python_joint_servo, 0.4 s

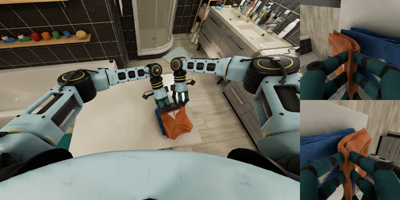R joints 88 28 -114 79 117 -98 -151, 387 -177 143, -63 -13 -77, -72 -26 64, 3, tips 18 -14 129, 19 4 131, -19 6 132, -19 -13 131. L joints 72 8 -93 73 -65 79 80, 353 -81 144, -57 -30 -77, 72 26 -64, 2, tips 18 11 129, 19 -7 132, -19 -8 129, -19 10 128. Torso joints 813. Base. Head 0 60. Camera 121 -1 656, 50 0 -87, 0 -100 0
right.servo_j([1.528, 0.488, -1.984, 1.370, 2.033, -1.705, -2.639])
right.gripper.move(0.003)
right.move_thumb(0.018, -0.014, 0.129)
right.move_index(0.019, 0.004, 0.131)
right.move_middle(-0.019, 0.006, 0.132)
right.move_ring(-0.019, -0.013, 0.131)
left.servo_j([1.261, 0.143, -1.625, 1.271, -1.132, 1.384, 1.402])
left.gripper.move(0.002)
left.move_thumb(0.018, 0.011, 0.129)
left.move_index(0.019, -0.007, 0.132)
left.move_middle(-0.019, -0.008, 0.129)
left.move_ring(-0.019, 0.010, 0.128)
torso.move(0.813)
base.move(0.000, 0.000, 0.000)
head.move(-0.001, 1.048)

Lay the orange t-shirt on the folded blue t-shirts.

right.servo_j([1.474, 0.391, -1.980, 1.197, 2.027, -1.734, -2.709])
right.gripper.move(0.000)
right.move_thumb(0.018, 0.013, 0.114)
right.move_index(0.019, -0.034, 0.098)
right.move_middle(-0.019, -0.037, 0.096)
right.move_ring(-0.019, 0.028, 0.100)
left.servo_j([1.235, 0.120, -1.624, 1.153, -1.121, 1.413, 1.316])
left.gripper.move(0.000)
left.move_thumb(0.018, -0.015, 0.113)
left.move_index(0.019, 0.035, 0.097)
left.move_middle(-0.019, 0.025, 0.104)
left.move_ring(-0.019, -0.021, 0.106)
